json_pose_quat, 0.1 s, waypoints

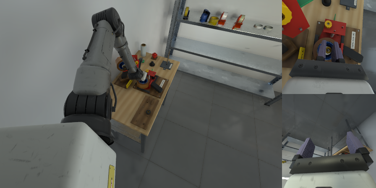R 596 -165 423, 7 10 -99, -98 -16 -8, 94. L 230 731 133, 37 65 -66, 87 -50 0, 19. Base. Head 86 54. Camera 165 73 788, 4 58 -81, 100 -7 0
{"right": {"position": [0.596, -0.165, 0.423], "rotation": [0.058, -0.762, 0.645, 0.005], "gripper": 0.094}, "left": {"position": [0.230, 0.731, 0.133], "rotation": [0.206, -0.790, -0.457, -0.354], "gripper": 0.019}, "base": [0.000, 0.000, 0.000], "head": [1.500, 0.949]}

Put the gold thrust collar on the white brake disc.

{"left": {"position": [0.230, 0.730, 0.130], "rotation": [0.204, -0.789, -0.461, -0.352], "gripper": 0.000}, "head": [1.489, 0.950]}
